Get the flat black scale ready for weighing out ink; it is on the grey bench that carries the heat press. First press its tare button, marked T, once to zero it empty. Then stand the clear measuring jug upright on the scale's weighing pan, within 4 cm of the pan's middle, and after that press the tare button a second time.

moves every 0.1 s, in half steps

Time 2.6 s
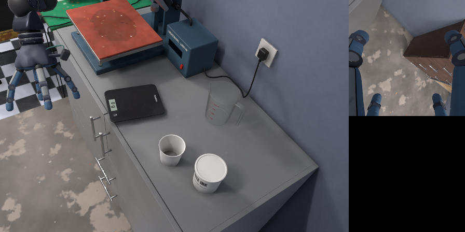C550 R429661395519579442411488456150t500414647i586500647m500586647r414500647e398632485

hold
Rt500508503i496500502m500496502r504500502
Rt500537510i481501507m500481507r519501507
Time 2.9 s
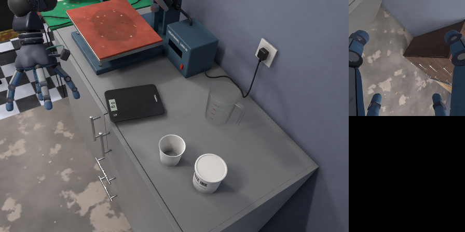C550 R429661395519579442411488456150t500415647i585500647m500585647r415500647e398632485

Rt500569507i458503510m500458510r542502510
Rt500592489i446504508m499446508r554503508
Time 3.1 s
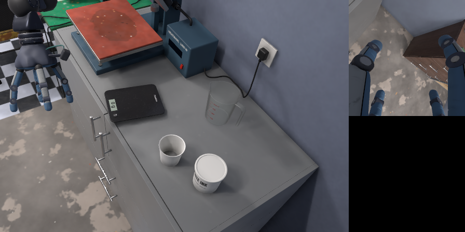C550 R429661395519579442411488456106t500448656i570501653m500570653r430501653e398632485

Rt500579476i450503502m499450502r550502502
Rt500547478i468502499m499469499r532501499
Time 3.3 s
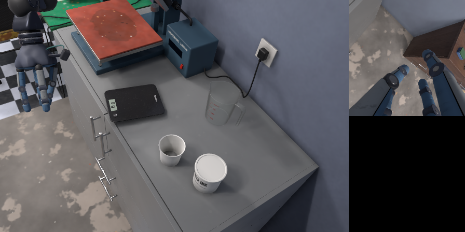C550 R429661395519579442411488456014t500507645i537504657m499537657r463503657e398632485

Rt500518488i489501499m500489499r511500499
Rt500506495i498500499m500501500r501500499
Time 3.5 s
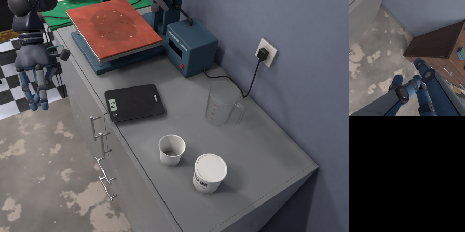C550 R429661395519579442411488456000t500521637i524504656m499528657r476503656e398632485

Rt500497502i491498491m500491491r509499491
Rt500488507i494497474m501487474r506498474
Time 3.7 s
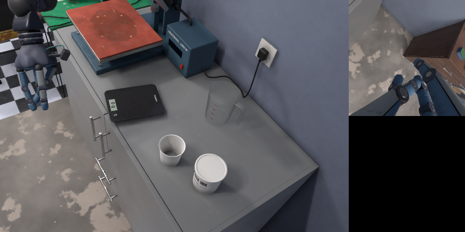C550 R429661395519579442411488456000t500522637i524504656m499530657r476503656e398632485

Rt500480510i501496458m501493457r500498458
Rt500484508i506497464m501497460r494498464
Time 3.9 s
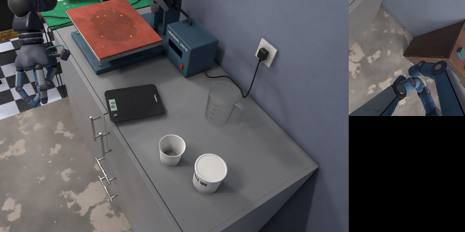C550 R429661395519579442411488456000t500519637i513501632m499527642r487501632e398632485

Rt500479510i508499477m501495470r492499477
Rt500493502i506500491m500503487r494499491
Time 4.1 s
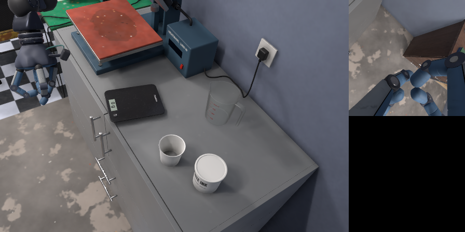C550 R429661395519579442411488456001t500504646i519500612m500520613r481500612e398632485

Rt500496501i504500496m500503495r496500496
hold
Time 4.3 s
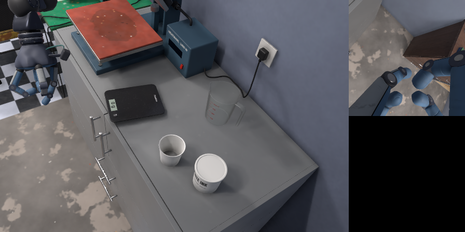C550 R429661395519579442411488456006t500500646i521500609m500522611r479500609e398632485

R508516512502498501500
R522538532503496503500
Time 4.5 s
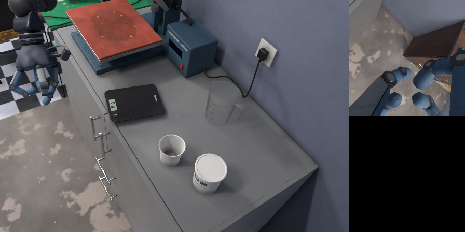C550 R430662396519579442411488455007t500500646i523500608m500523609r477500608e397633486

R534558550507496505500
R542568557509498504500
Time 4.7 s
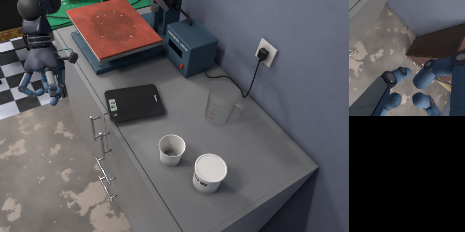C550 R433669401518581444412488454008t500500647i523500608m500523609r477500608e396633490

R544574560511498498500
R543576561513500494500
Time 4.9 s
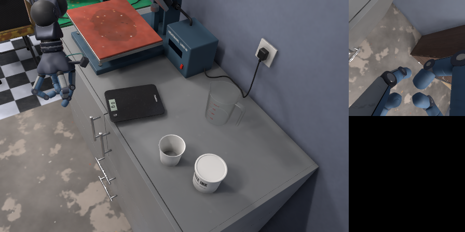C550 R438677407518583448412489453008t500500647i523500608m500523609r477500608e394634494

R542574563518504492500
R547572563521506491500
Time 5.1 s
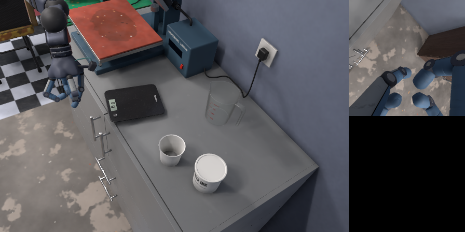C550 R442684412519585451412493453008t500500647i523500608m500523609r477500608e393634496

R545572560523508492500
R545572562525508490500
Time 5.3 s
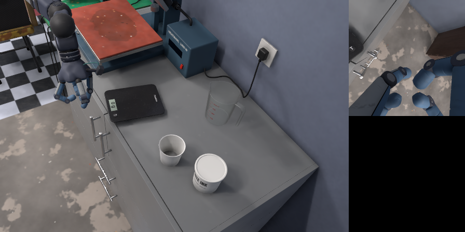C550 R447692419520588457410499456008t500500647i523500608m500523609r477500608e393635496

R545572560525508490500
R545572562524508492500
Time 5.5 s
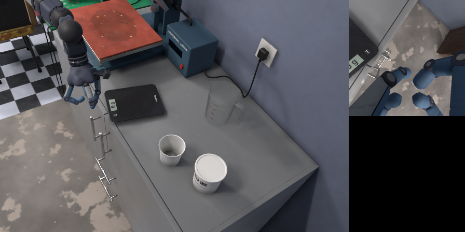C550 R453702428522592467409507460008t500500647i523500608m500523609r477500608e393634496

R547570561524506494500
R545568560523504496500
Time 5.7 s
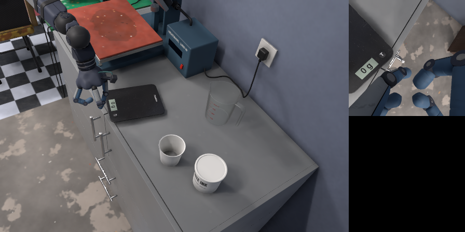C550 R458710435522594474408512463008t500500647i523500608m500523609r477500608e396634495

R540558552516498498500
R533544543507490498500
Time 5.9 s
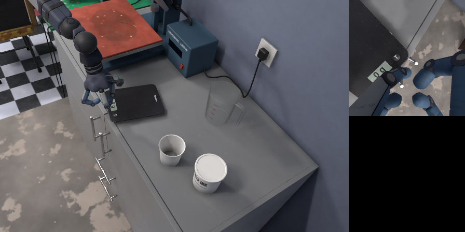C550 R462717441523595480408515464008t500500647i523500608m500523609r477500608e399633493

R519526529
R508508512501496498500
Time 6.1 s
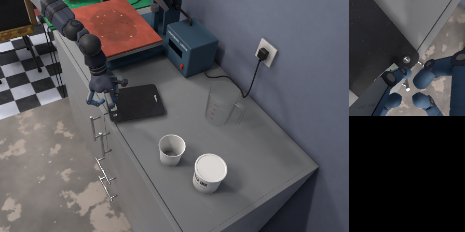C550 R465720445524595481409515461008t500500647i523500608m500523609r477500608e400633492

hold
hold
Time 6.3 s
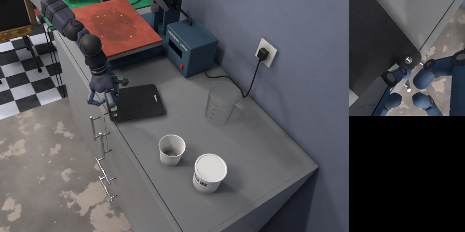C550 R465720445524595482410516460008t500500647i523500608m500523609r477500608e400633492

R501502498
R509510493
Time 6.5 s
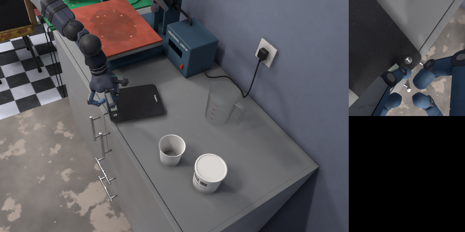C550 R465720445525595482410516460008t500500647i523500608m500523609r477500608e400633492

R517520485
R517522485
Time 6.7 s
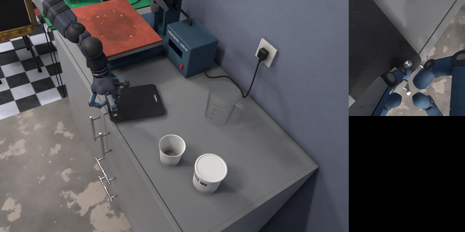C550 R467722443525595482410516460008t500500647i523500608m500523609r477500608e403632490

R510522491
R505518498
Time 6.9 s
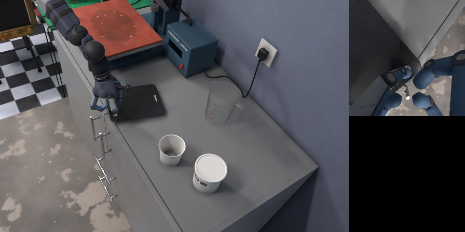C550 R468725442525595482410516460008t500500647i523500608m500523609r477500608e406631488

R500516500
R500512500
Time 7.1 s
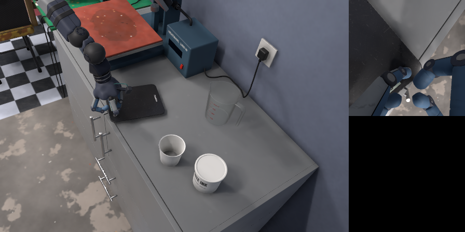C550 R468726442525595482410516460008t500500647i523500608m500523609r477500608e407631487

R500506500
R502486501
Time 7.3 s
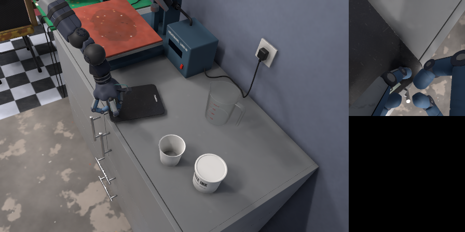C550 R468727442525595482410516460007t500500646i523500608m500523609r477500608e408630487

R501464503
R507444509500496500500
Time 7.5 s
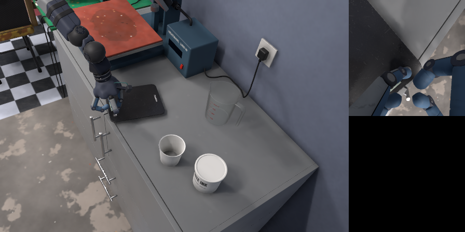C550 R469723442525595482410516460007t500500646i523500608m500523609r477500608e406631488

R513430516500494500500
R519426522500492500500
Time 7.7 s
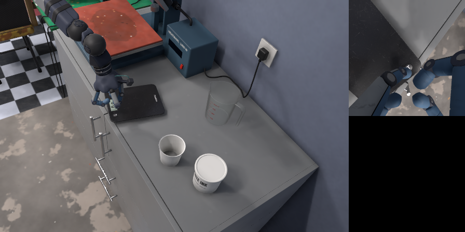C550 R469718444525595482410516459007t500500646i523500608m500523609r477500608e403632491

R523430528500490500500
R525442529500490500500
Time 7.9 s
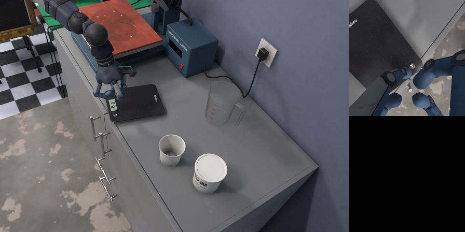C550 R472708447526595483412516455007t500500646i523500608m500523609r477500608e401633493

R522456526500490500500
R513474516
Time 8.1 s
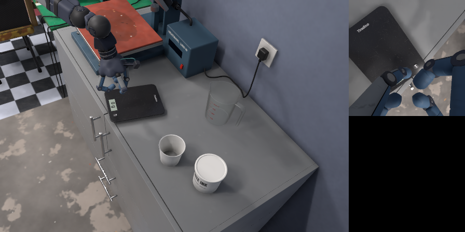C550 R475703450527595484414516452007t500500646i523500608m500523609r477500608e401633494

hold
hold
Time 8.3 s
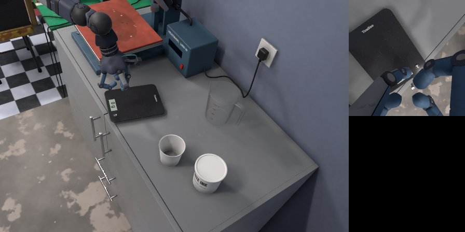C550 R475702451527595484414516451007t500500646i523500608m500523609r477500608e401633494

hold
hold
B506504500
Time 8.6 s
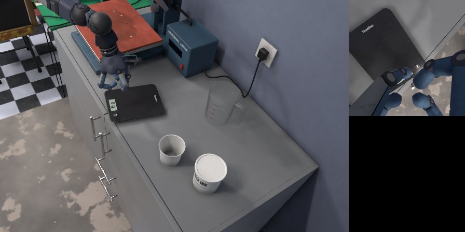C550 R475702451527595484414516451007t500500646i523500608m500523609r477500608e401633494

B516511500
B527518500
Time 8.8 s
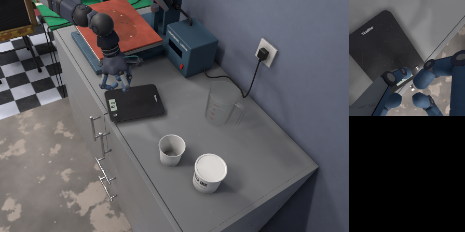C550 R478702449527595484414516451007t500500646i523500608m500523609r477500608e404633493

B536524501
B543529501
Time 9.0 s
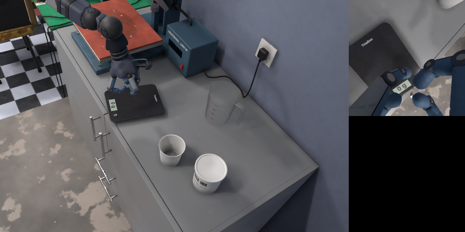C550 R484702447527595484414516451007t500500646i523500608m500523609r477500608e412633489

B549533501
B552535500
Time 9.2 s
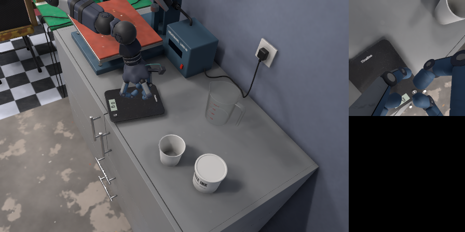C550 R498702441527595484414516451007t500500646i523500608m500523609r477500608e424633484

B552536500
B549534501
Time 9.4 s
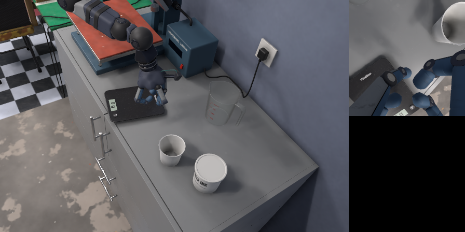C550 R511702435527595484414516451007t500500646i523500608m500523609r477500608e437633478

B544530501
B537525500
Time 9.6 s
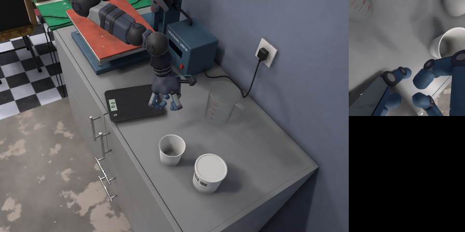C550 R523702431527595484414516451007t500500646i523500608m500523609r477500608e448633474

B529520500
B519513500
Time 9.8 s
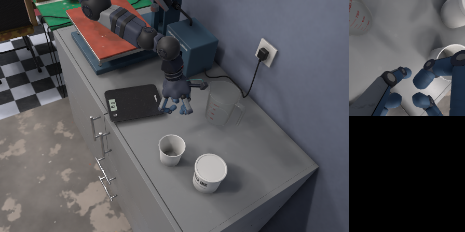C550 R531702427527595484414516451007t500500646i523500608m500523609r477500608e456633470

B508505500
hold
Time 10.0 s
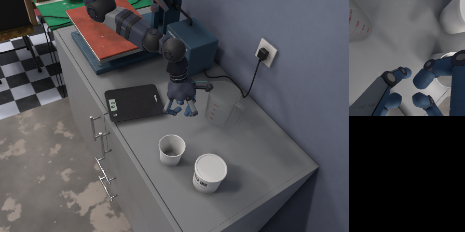C550 R533702426527595484414516451007t500500646i523500608m500523609r477500608e458633469

hold
hold
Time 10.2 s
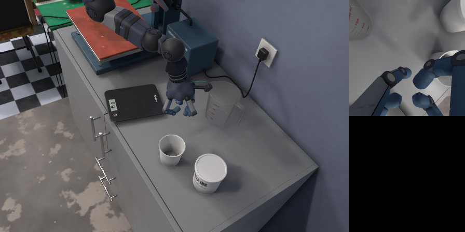C550 R532702427527595484414516451007t500500646i523500608m500523609r477500608e458633469

hold
hold
Rt500490504i503500509m500502509r497500509
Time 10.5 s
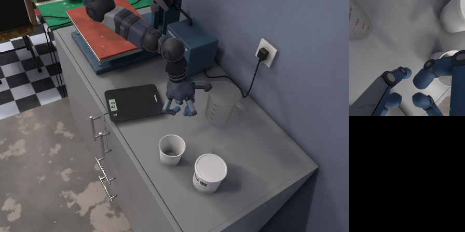C550 R532702427527595484414516451007t500500646i523500608m500523609r477500608e458633470

Rt500464509i518500529m500517529r482500529
Rt500436506i544500538m500544538r456500538
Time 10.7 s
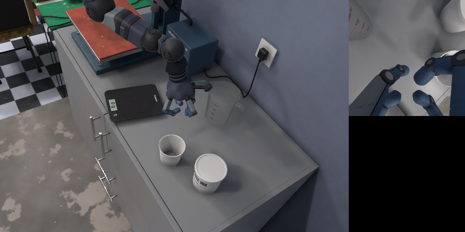C550 R532702427527595484414516451022t500488651i526500619m500527620r474500619e458633469

Rt500431498i553500529m500553528r447500529
Ri546500511m500546510r454500511
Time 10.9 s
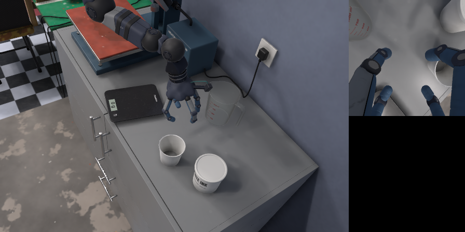C550 R532702427527595484414516451102t500442655i560500647m500560647r440500647e458633469

Rt500472492m500525500
Ri511500498m500511498r489500498
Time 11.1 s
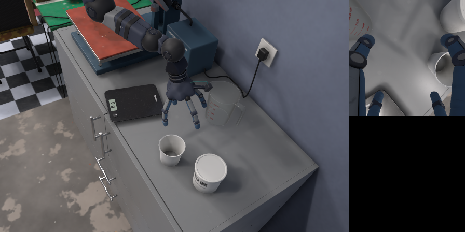C550 R532702426527595484414516451146t500420649i582500648m500582647r418500647e458633469

hold
R501498503
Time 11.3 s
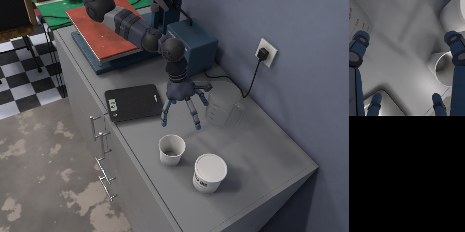C550 R532702426527595484414516451150t500414647i585500647m500585646r415500647e458633469

R518480515503506499500m500501500
R535460531508512497500
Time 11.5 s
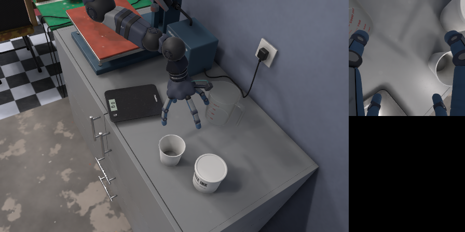C550 R533701427527595484414516451150t500414647i585500647m500585646r415500647e459633470

R554450544511520494500
R561454553514528492500
